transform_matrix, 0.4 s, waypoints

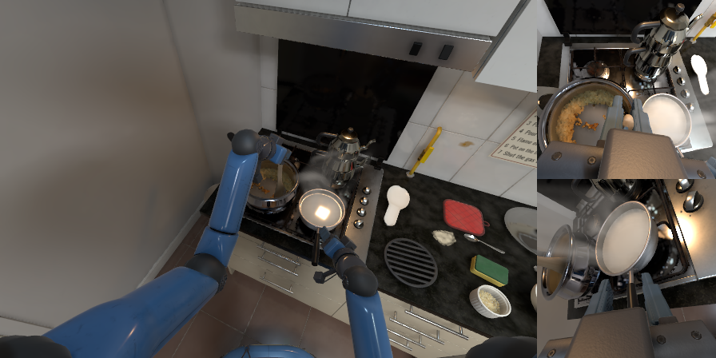R 463 -197 201, 82 8 -57, -32 -76 -56, 42. L 676 -52 366, 57 -47 -67, -64 -77 0, 14. Base. Head 0 50. Camera 107 0 911, 64 0 -77, 0 -100 0
right matrix: 0.478 -0.324 0.816 0.463 -0.645 -0.760 0.076 -0.197 0.596 -0.563 -0.572 0.201; gripper: 0.042
left matrix: 0.519 -0.639 0.568 0.676 -0.431 -0.770 -0.471 -0.052 0.738 0.000 -0.675 0.366; gripper: 0.014
base: 0.000 0.000 0.000
head: 0.001 0.872

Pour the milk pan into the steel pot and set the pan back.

right matrix: 0.478 -0.323 0.817 0.463 -0.645 -0.760 0.077 -0.197 0.596 -0.564 -0.572 0.201
left matrix: 0.519 -0.639 0.568 0.723 -0.429 -0.770 -0.473 -0.074 0.739 0.002 -0.674 0.366; gripper: 0.000
head: 0.004 0.871
